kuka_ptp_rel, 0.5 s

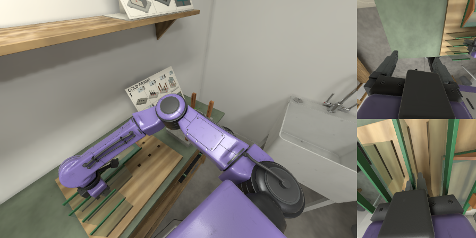R joints 99 -2 69 86 -55 -83 2, 420 101 99, 0 0 -100, 96 27 0, 9. L joints 169 79 37 104 -12 -148 82, 400 441 380, 0 0 -100, 0 -100 0, 94. Torso joints 829. Base. Head -37 46. Camera 115 -48 686, 56 -42 -72, -60 -80 0

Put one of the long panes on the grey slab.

R: PTP_REL {A1 3.27, A2 1.30, A3 1.43, A4 1.66, A5 3.40, A6 -2.05, A7 0.42}
R: GRIP(0.1)
L: PTP_REL {A1 0.15, A2 0.06, A3 -0.06, A4 0.11, A5 0.10, A6 -0.13, A7 0.17}
